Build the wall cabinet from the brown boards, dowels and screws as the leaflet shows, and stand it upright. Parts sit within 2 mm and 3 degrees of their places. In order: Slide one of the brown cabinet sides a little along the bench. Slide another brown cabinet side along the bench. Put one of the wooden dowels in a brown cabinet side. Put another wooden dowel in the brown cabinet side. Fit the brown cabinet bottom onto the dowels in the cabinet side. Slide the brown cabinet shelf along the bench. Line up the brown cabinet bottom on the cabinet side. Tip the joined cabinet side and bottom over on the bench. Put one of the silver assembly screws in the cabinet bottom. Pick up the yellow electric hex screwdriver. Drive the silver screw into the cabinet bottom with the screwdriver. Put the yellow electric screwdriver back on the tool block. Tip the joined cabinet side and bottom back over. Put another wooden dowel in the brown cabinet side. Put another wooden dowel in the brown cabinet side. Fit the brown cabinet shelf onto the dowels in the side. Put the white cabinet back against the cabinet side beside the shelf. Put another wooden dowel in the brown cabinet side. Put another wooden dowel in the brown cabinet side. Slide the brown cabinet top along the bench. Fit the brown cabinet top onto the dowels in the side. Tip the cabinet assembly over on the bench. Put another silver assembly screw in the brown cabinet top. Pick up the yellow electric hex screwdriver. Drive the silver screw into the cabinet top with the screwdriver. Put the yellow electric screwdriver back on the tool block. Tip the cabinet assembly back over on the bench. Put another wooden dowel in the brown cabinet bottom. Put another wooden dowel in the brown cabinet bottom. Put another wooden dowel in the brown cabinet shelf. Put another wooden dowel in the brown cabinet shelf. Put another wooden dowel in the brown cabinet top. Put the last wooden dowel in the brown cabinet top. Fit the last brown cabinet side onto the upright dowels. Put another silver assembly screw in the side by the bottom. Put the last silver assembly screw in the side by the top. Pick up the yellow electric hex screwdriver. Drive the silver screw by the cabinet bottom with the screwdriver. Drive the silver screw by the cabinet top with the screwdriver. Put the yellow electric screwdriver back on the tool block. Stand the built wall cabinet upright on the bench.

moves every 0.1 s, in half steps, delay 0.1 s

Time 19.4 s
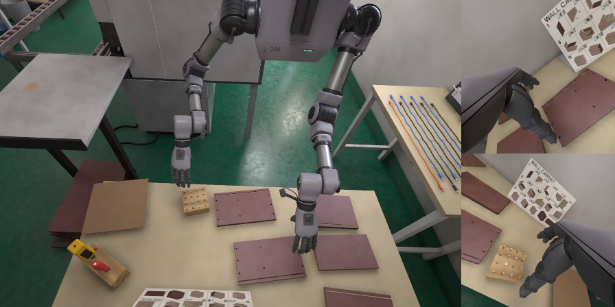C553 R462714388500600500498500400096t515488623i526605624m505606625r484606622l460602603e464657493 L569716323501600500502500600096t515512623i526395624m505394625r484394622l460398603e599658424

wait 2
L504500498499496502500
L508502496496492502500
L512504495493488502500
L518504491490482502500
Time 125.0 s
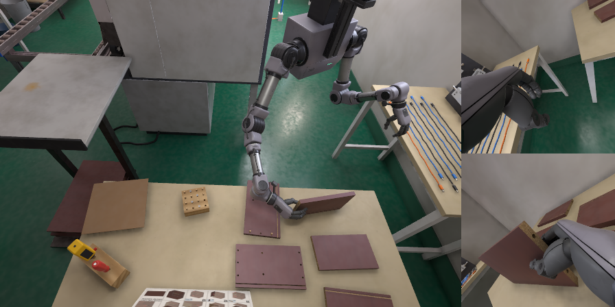C553 R594748365596521518518500402011t515531624i521557625m505557625r488557621l470556609e536703453 L728724469499600500451500587044t515483624i523424625m505424625r487424622l466423610e677723541

Rl499498499
R500500500l499498500
R500490500500498506500t510554463l499499500
R502478501498498512500l499498500
R506462500496500517500r501491496l499497499
R506454500495500522500l499497499
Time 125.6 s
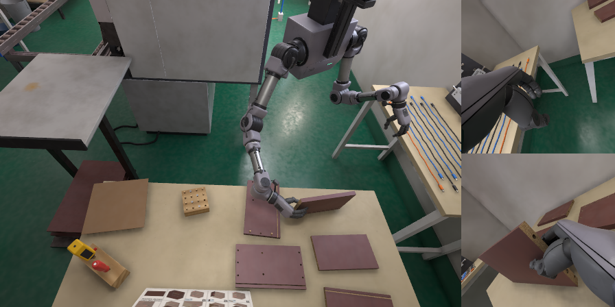C553 R595745366594529518519500402011t515531624i521557625m505557625r488557622l470556609e532703456 L729724469499600500451499587044t515483624i523424625m505424625r487424622l466423610e677723541

R509444502495500527500l499498499
R510436501494500532500l498499500
R513432500491500532500l498499500
R514434502493500533500l498499500
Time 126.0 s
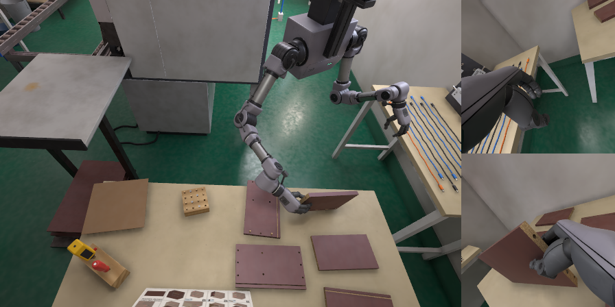C553 R597733366585549516519500402011t515531624i521557625m505557625r488557621l470557609e525702460 L729724469499600500451499587044t515483624i523424625m505424625r487424622l466423610e677723541

R516442503493500533500l498498500
R519444503493500533500l498498500
R519448503493500533500l498498500
R517450501493500533500l498498499
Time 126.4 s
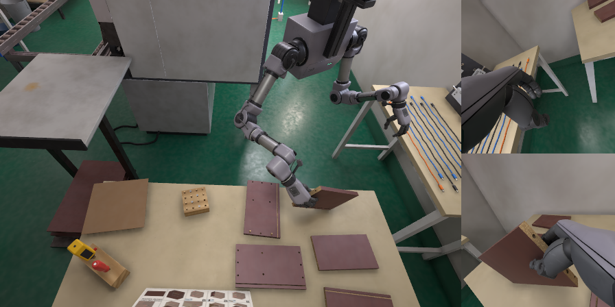C553 R600722367570570513519500402011t515531624i521557625m505557625r488557621l470556609e528703459 L729724469499600500451499587044t515483624i523424625m505424625r487424622l466423610e677723541

R517452501493500533500l498497499
R520454501493500533500m500483490l498498500
R522458502493500533500r501492497l498500500
R523458504493498533500l498499500
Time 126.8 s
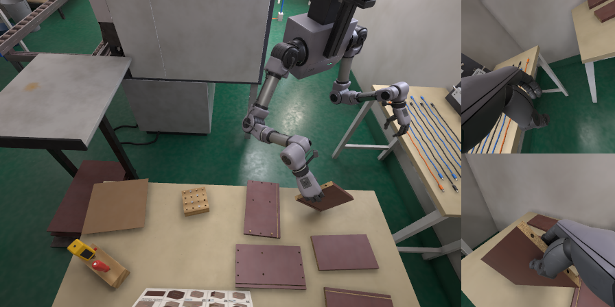C553 R603713367550586509518500402011t515531624i521557625m505557625r488556621l470556609e541707454 L728725469499600500451499587044t515483624i523424625m505424625r487424622l466423610e677723541

R523464504493498533500l498499500
R524466502493500533500l498499500
R526470503495500535500l498499500
R524476502496498533500l498499500
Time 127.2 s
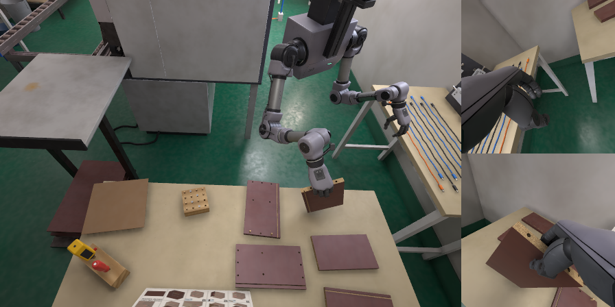C553 R607707368527596505518500402011t515531624i521557625m505557625r488556621l470556609e564709450 L729724469499600500451500587044t515483624i523424625m505424625r487424622l466423610e677723541

R524480502493498533500l498499500
R526486503493498533500l498498500
R527490505495500535500l498498500
R526494503495500535500l498498500
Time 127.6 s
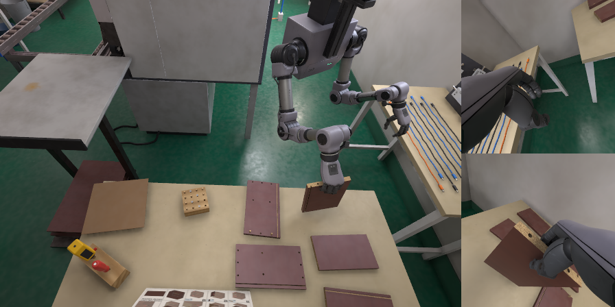C553 R611704369502600501518500402011t515531624i521557625m505557625r488556621l470556609e586707451 L729724469499600500451499587044t515483624i523424625m505424625r487424622l466423610e677723541

R522496502494498532500l498498499
R519500503495498525500l497498499
R514502502496498520500l497498500
R510502501497500516500r501492496l497500500
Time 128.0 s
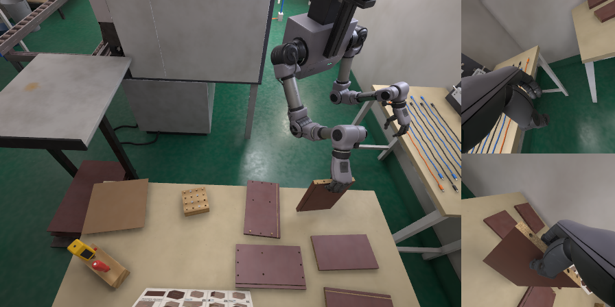C553 R614704369483599497518500402011t515531624i521557625m505557625r488556621l470555609e598705455 L729724469499600500451499587044t515483624i523424625m505424625r487424622l466423610e677723541

R506500500498500509500l497499500
Rl497498500
Rl497499500
Rl497498500
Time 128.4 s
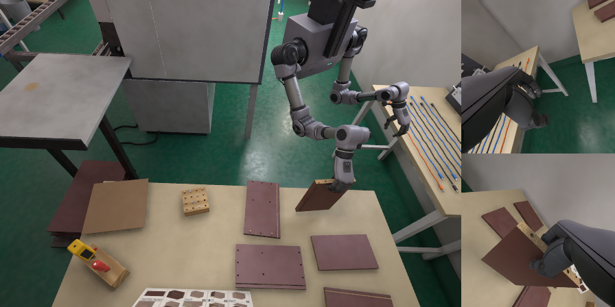C553 R614704369480598496518500402011t515531624i521557625m505557625r488556621l470556609e600705456 L728724469499600500451499587044t515483624i523424625m505424625r487424622l466423610e677723541

Rt509554463l497498500
Rl497498500 B498498502
Ri497467480l497498499 B496495505
Rl497498499 B493492508
R498496499l497498500 B489488511
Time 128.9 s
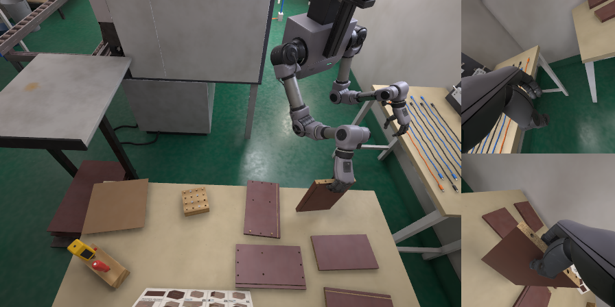C553 R615704370480598496519500402011t515531624i521557625m505557625r488556621l470555609e599705456 L728724470499600500450499587044t515483624i523424625m505424625r487424622l466423610e675723542

Rl496500500 B486485515
Rl496499500 B483481519
Rl496498500 B480478522
Rm500484491l496499500 B477474525
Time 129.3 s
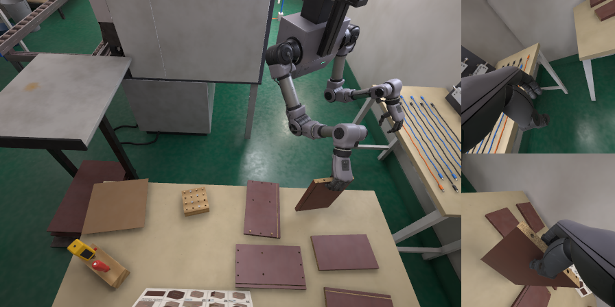C553 R613704372480598495524500403011t515531624i521557625m505557625r488556621l470556609e593705458 L722724478499600500446500584044t515483624i523424625m505424625r487424622l466423610e664723548

Rl496499500 B475471528
Rl496498500 B473468531
Rl496499500 B470465534
Rl496498500 B468463536
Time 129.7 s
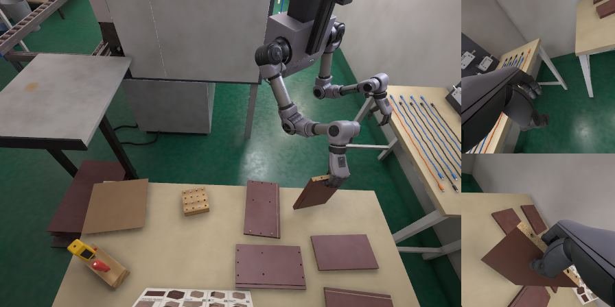C553 R611704376480598493532500405011t515531624i521557625m505557625r488556621l470556609e582705459 L709724491499600500439500579044t515483624i523424625m505424625r487424622l466423610e645723556

Rl496498500 B466461538
Rl496498500 B464457541
Rl496498499 B461454545
Rl496498499 B460453546
